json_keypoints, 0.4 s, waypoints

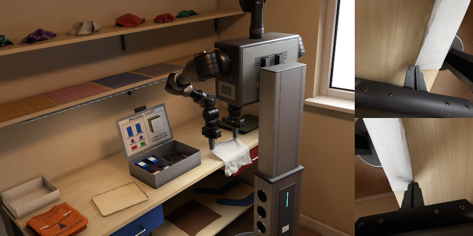R 405 -170 842, -1 0 -100, 97 23 -1, 2. L 370 37 844, -1 0 -100, -97 -23 1, 2. Base. Camera -1103 1082 1746, 81 -46 -36, -51 -86 -7
{"right": {"points": [406.6, -170.6, 962.1, 394.6, -172.8, 842.2, 416.1, -167.8, 842.0]}, "left": {"points": [371.1, 36.3, 963.6, 359.5, 34.0, 843.7, 380.8, 39.1, 843.5]}, "base": [0.0, 0.0, 0.000]}

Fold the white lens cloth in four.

{"right": {"points": [489.5, -151.6, 956.7, 477.8, -154.2, 836.8, 500.5, -148.9, 836.7]}, "left": {"points": [453.4, 57.4, 956.7, 440.9, 54.6, 836.7, 465.3, 60.4, 836.7]}}
